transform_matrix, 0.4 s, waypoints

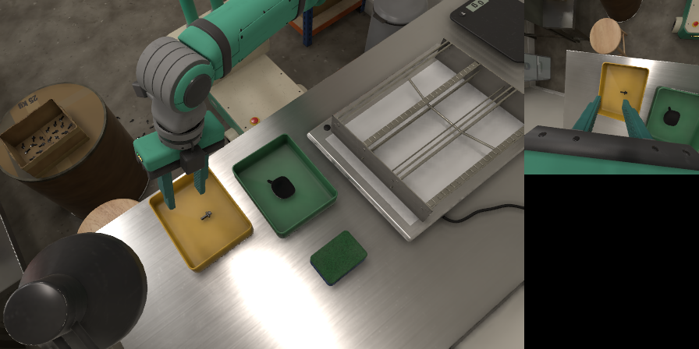R 619 -539 141, 0 -28 -96, 0 96 -28, 51. Camera 954 -530 751, -41 18 -89, 58 81 -10
matrix: -1.000 -0.004 -0.001 0.619 -0.003 0.960 -0.279 -0.539 0.002 -0.279 -0.960 0.141; gripper: 0.051

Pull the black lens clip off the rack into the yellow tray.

done
